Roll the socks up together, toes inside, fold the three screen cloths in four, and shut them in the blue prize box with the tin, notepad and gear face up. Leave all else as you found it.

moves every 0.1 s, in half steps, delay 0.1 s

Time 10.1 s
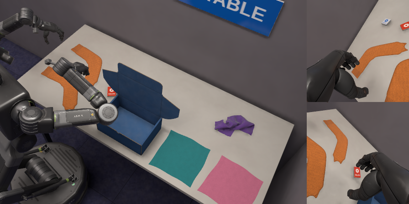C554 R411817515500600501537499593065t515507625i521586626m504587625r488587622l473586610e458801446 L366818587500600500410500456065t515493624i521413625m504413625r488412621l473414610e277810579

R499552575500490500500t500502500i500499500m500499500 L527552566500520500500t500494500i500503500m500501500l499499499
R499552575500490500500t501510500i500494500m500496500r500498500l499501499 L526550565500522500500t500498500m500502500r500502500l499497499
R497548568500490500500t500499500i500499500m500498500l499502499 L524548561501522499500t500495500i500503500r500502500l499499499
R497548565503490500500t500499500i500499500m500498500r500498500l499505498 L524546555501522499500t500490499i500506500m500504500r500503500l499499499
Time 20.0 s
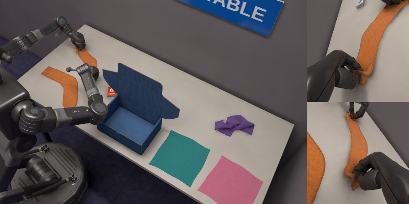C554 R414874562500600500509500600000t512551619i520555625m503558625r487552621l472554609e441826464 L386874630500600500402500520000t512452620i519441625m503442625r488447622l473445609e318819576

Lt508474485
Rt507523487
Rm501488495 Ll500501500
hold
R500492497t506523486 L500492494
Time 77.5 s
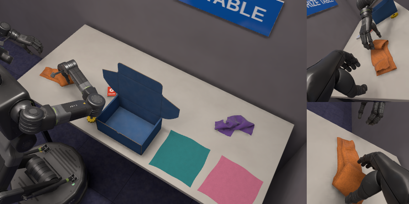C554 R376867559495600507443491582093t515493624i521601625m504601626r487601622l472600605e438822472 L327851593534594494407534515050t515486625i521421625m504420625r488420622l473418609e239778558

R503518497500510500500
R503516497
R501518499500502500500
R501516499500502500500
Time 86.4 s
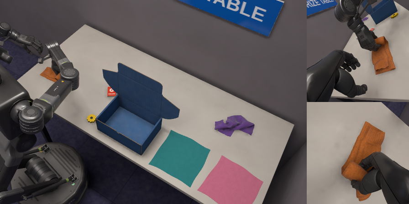C554 R373869559549578461439563548014t516532624i521560625m504561626r487556622l473557609e405806502 L327851593534594494407534515050t515486625i521421625m504420625r488420622l473418609e239778558

R496496499507496507500t499500500i500501500m500501500r500505500l499505500
R494496497507496510500t499496500i500506500m500505500r501508499l500507500
R493496499508496511500t499500500i500502500m500501500l500506500
R494496500508494511500t500494500i500507500m500505500r500509500l501508500
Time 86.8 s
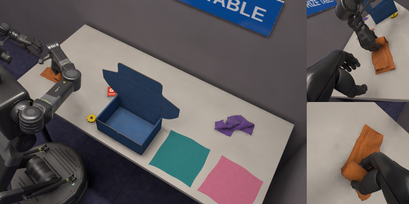C554 R372869559545582466434557549020t515529625i521564626m504564626r488563621l472564609e408807500 L327851593534594494407535515050t515486625i521421625m504420625r488420622l473418609e239778558

R494496500508494511500t500499500i500501500m500501500r500503500l500504500
R492498500508496511500t500494500i500506500m500506500r500506500l500507500
R492498500508496511500t500499500i500501500m500501500r500501500l500502500
R490496501507496510500t500494500i500505500m500506500r500506500l500506500
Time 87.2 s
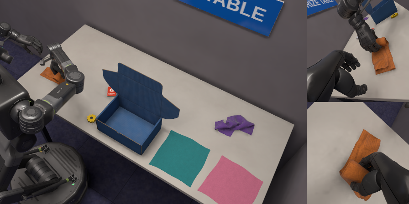C554 R370869560540588473428548550029t515525625i521569626m504569626r488569621l472571610e412809498 L327851593534594494407535515050t515486625i521421625m504420625r488420622l473418609e239778558

R492496503507496510500t500499500i500500499m500500499r500501500l500501500
R490496504506496511500t500495500i500505500m500506500r500505500l500506500
R490498504506496511500t500499500i500501500m500501500r500501500l500501500
R487498504507496510500t500494500i500506500m500506500r500506500l500506500
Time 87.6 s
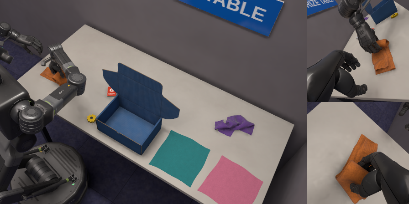C554 R367868561534591478423540550036t515521625i521572625m504573626r488573621l472575610e413810497 L327851593534594494407535515050t515486625i521421625m504420625r488420622l473418609e239778558

R487498504507496510500t500499500i500501500m500501500r500501500l500501500
R487496504507496510500t500494500i500506500m500506500r500506500l500506500
R486496506507498510500t500499500i500501500m500501500r500501500l500501500
R486498506506498511500t500494500i500506500m500506500r500506500l500506499
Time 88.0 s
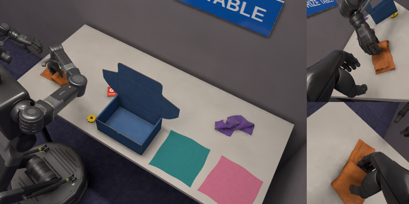C554 R364868563528595483419533550045t514517625i521577625m504577626r488578621l472580610e414812496 L327851593534594494407535515050t515486625i521421625m504420625r488420622l473418609e239778558

R484498507507496513500t501499500i500501500m500501500r500501500l500500499
R483498506507496513500t501494500i500506500m500506500r500506500l500505500e499504499
R483498506508496511500t500499500i500501500m500501500r500501500l500501500e500496503
R482498507507496510500t500493500i500506500m500506500r500506500l500506500
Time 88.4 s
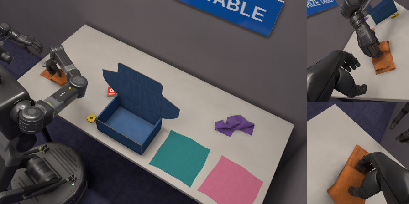C554 R360868565520597488416523549054t515513625i521581625m504582626r488582621l472584609e414813495 L327851593534594494407535515050t515486625i521421625m504420625r488420622l473418609e239778558

R482498507507498510500t500494500i500506500m500505500r500505500l501502500
R487498504i500505500
R496498501501500504500l501501500
Rl500501500
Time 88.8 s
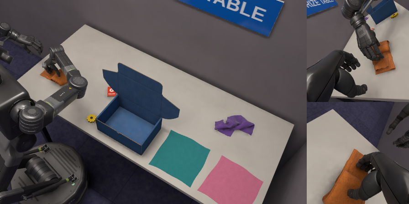C554 R358868566515598491414518548064t515507625i521587625m504586626r487587621l473587609e414814495 L327851593534594494407535515050t515486625i521421625m504420625r488420622l473418609e239778558

Rl500502500
hold
Rl500501500
hold
hold
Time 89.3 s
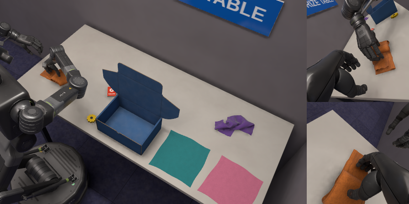C554 R357868566515598491414517548065t515507625i521587625m504586626r487587621l473589609e414814495 L327851593534594494407535515050t515486625i521421625m504420625r488420622l473418609e239778558

R503486497504502504500t500498500i500502500m500502500r500502500l500502499
R503474497507504510500t500497500i500504500m500504500r500504500l500503499e521490493
R504472496507504513500t500494500i500506500m500506500r500506500l500506498e527486490
R504478496507504513500t500497500i500503500m500503500r500503500l500503499e523490491
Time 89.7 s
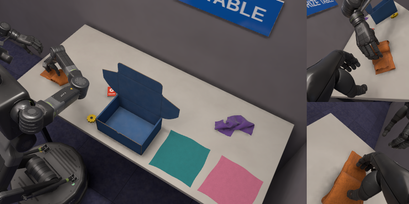C554 R358865566510599494414511551072t515504625i521591626m504590626r487591622l473593608e418813494 L327851593534594494407535515050t515486625i521421625m504420625r488420622l473418609e239778558

R504486496507504510500t500494500i500505500m500506500r500506500l500504498
R507490496506504508500m500504500r500504500
R510492493504504507500t500494500i500506500m500506500r500506500l499505498
R514494492504504507500l499505498e523498486
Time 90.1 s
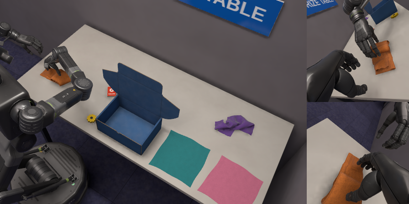C554 R359863566503600498415503553084t515497625i521596626m504596626r487597622l473594607e422814491 L327851593534594494407535515050t515486625i521421625m504420625r488420622l473418609e239778558

R520494489506504508500t500495500i500505500m500505500r500505500l499506497e525498483
R524496487506504508500l500504498e527504479
R525496486504504507500t500496499i500504499m500505499r500505500l500504498
R530498484504504507500t500497499r500503500
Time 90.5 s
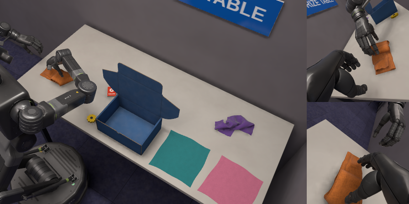C554 R363862564498600502417497556095t515492624i521602625m504602625r487602622l472600604e428814486 L327851593534594494407534515050t515486625i521421625m504420625r488420622l473418609e239778558

R533496484504504507500t500496499i500504499m500505500r500505500l500504498
R533498484504504507500r500503500
R521498487l500502499
Rt500499500
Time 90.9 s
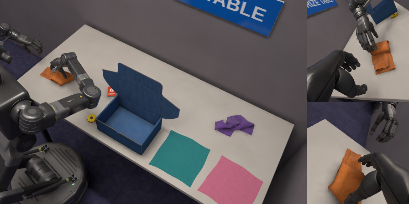C554 R369862561493600505419492558096t515488623i521606624m504607625r487607622l472604602e433816480 L327851593534594494407534515050t515486625i521421625m504420625r488420622l473418609e239778558

hold
hold
hold
R513488484501510501500 L507498493500504503500t500501500i500499500m500499500r500499500l500499500
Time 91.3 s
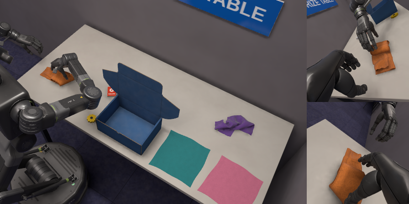C554 R368862561493600505419492558096t515488623i521606624m504607625r487607622l472604602e433816480 L327851593534594494407535515050t515486625i521421625m504420625r488420622l473418609e239778558

R525480472501520501500 L514498489501506507500t500502500i500498500m500498500r500498500l500498500
R532476465500524500500 L518498484503508508500
R530476465500526500500 L518498484503508508500t500502500i500498500m500498500r500498500l500498500
R527478465500526500500 L518500484501508507500
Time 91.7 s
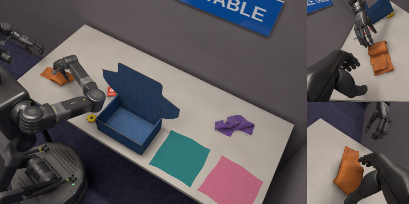C554 R374858555494600506429491570096t515488623i521606624m504607625r487607622l472604602e441815473 L330851591529596494407530521054t515488625i521419625m504418625r488418622l472416609e240780559

R527480465500526500500 L521500484501508507500t500502500i500498500m500498500r500498500l500498500
R528480466500524500500 L523500483501508507500l500499500
R528480466500524500500e525488466 L524500482503508508500t500502500i500498500m500498500r500498500l500499500
R527484465500524500500e523490469 L525500480503506508500
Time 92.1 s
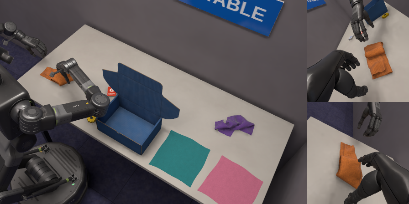C554 R380854548495600508442491581096t515488623i521606624m504607625r487607622l472604602e447813465 L334852588523597493407524526058t515489625i521417625m504416625r488416622l472414609e241784561

R525486463500526500500e520494466 L527500479501508507500t500502500i500498500m500498500r500498500l500498500
R527486462500524500500 L530502476503510508500t500502500
R527486462500520500500 L533502476504510510500t500503500i500498500m500498500r500497500l500498500
R528490458501520501500 L537504472506510511500i500498500
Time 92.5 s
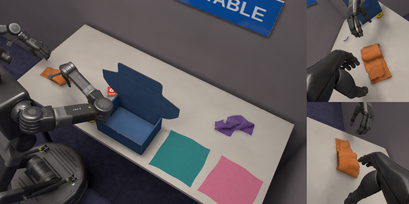C554 R385851541496600509457491590096t515488623i521606624m504607625r487607622l472604602e451812457 L340853583517598494407518532062t515492625i521415625m504414625r487414622l472411609e244791564

R530488456501520501500 L540502469506512511500t500502500i500497500m500498500r500498500l500499500
R531488455503520500500 L544502465506512511500i500498500l500499500
R530488456503520500500 L545504463506512511500t500502500i500498500m500497500r500498500l500498499e540546523
R525490458501520501500 L544506465506510511500m500498500
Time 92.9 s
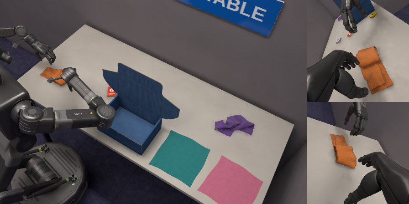C554 R391849532497599511471488595096t515488623i521606624m504607625r487607622l472604602e454813447 L348854577508600497409509541067t515494625i521412625m504412625r487412622l472411609e250802568

R524490462501520501500 L544506465506510508500t500503500i500498500m500497500r500497500l500497499
R521492465500520500500 L544506465504512510500
R520494469501520499500 L541506467506512511500t500503500i500498500m500498500r500498500l499495498
R514494477503520500500 L538508470506512511500l500498499
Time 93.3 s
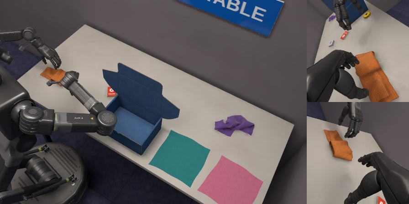C554 R396848525498599513485487598096t515488623i521606624m504607625r487607622l472604602e456814439 L356856570500600500412500548072t515497625i521410625m504409625r487409622l472408608e261810572

R508496486503518500500 L535510473506510511500
R503498492501512501500 L531514477506508508500
R501498496 L525518483504506507500
L523522486503506506500
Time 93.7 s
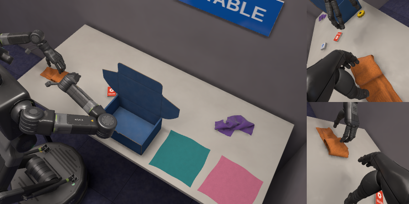C554 R397848524499599514494486599096t515488623i521606624m504607625r487607622l472604602e456815438 L363859566494600504416493553074t515498625i521409625m504409625r487409622l473410609e270816575

L518522487504506504500
L513514490
L504504496501500501500
L500498497
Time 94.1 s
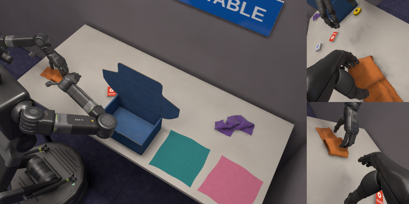C554 R397847524499599514494486599096t515488623i521606624m504607625r487607622l472604602e456815438 L365863565492599505417490555074t515498625i521409625m504409625r487409622l473410609e274819575

hold
hold
hold
L499512499499500499500
L499524499499500496500
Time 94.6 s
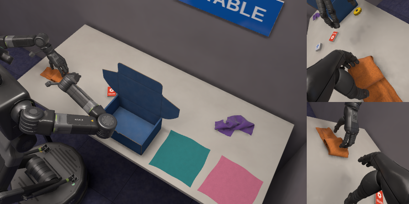C554 R397847524499599514494486599096t515488623i521606624m504607625r487607622l472604602e456815438 L365863565492600505417490555074t515498625i521409625m504409625r487409622l473410609e274819575

L497528497499500496500
L497524500499500496500
L499520499
L499516499
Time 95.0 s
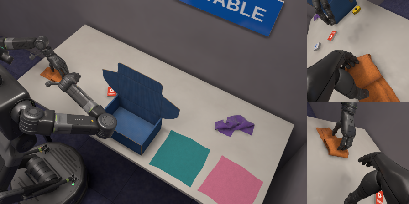C554 R397847524499599514494486599096t515488623i521606624m504607625r487607622l472604602e456815438 L365869565494600504417493555074t515498625i521409625m504409625r487409622l473410609e272821573

L500512497
L500508497
hold
Li500499500
